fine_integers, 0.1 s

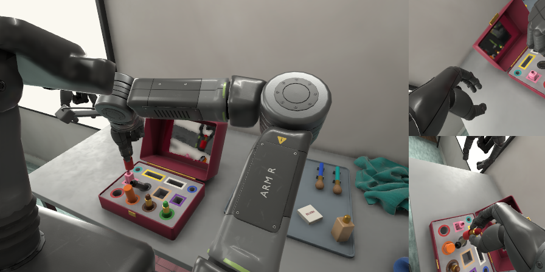R 414 110 179, 0 -2 -100, 80 61 -1, 9, tips 15 34 124, 24 57 125, 7 57 125, -10 42 56, -22 42 51. L 483 298 223, 0 0 -100, -89 45 0, 32, tips 15 -23 125, 24 -70 125, 6 -71 125, -10 -40 66, -21 -39 59. Base. Camera -7 -254 559, 80 29 -53, 34 -94 0
41373,10972,17889,13920,28098,-240,858,1542,3364,12390,2416,5716,12511,653,5728,12500,-1009,4215,5626,-2183,4153,5133,48331,29773,22298,16478,-26733,-56,3211,1507,-2332,12465,2381,-7018,12547,622,-7067,12527,-996,-3998,6589,-2105,-3943,5948,0,0,0

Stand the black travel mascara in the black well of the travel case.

39655,14512,14734,13772,28205,-177,0,1638,4368,12085,2281,5195,12317,610,5237,12285,-1056,4166,5674,-2133,4113,5167,48330,29772,22295,16476,-26731,-46,3235,1507,-2259,12425,2384,-7012,12549,622,-7060,12531,-1000,-3993,6581,-2074,-3947,5949,-3,-4,1
